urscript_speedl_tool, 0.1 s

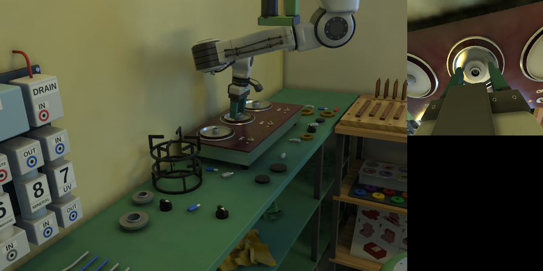R 106 546 1620, -12 99 8, 52 0 85, 59. Base. Camera 658, -2 37 93, 100 6 0

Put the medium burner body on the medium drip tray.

speedl(in_tool([0.024, -0.109, -0.100, -0.01, -0.01, 0.09]), a=5)
rq_move(94)
set_base([0.000, 0.000, 0.00])
